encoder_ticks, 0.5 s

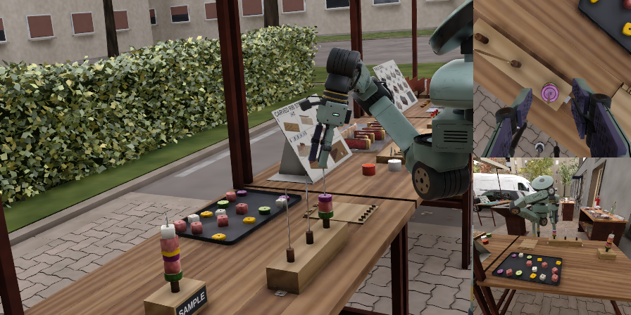R joints 44 116 -42 124 -54 100 60, 484 176 1065, 23 17 -96, 60 -80 0, 48. Torso joints 561. Base. Camera -79 1475 1437, 52 -82 -24, -86 -51 -9
2545,3369,1572,3454,1431,3189,2733,48,561,0,0,2048

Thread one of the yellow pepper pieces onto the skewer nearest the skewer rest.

2476,3286,1418,3356,1289,3178,2489,45,561,0,0,2048
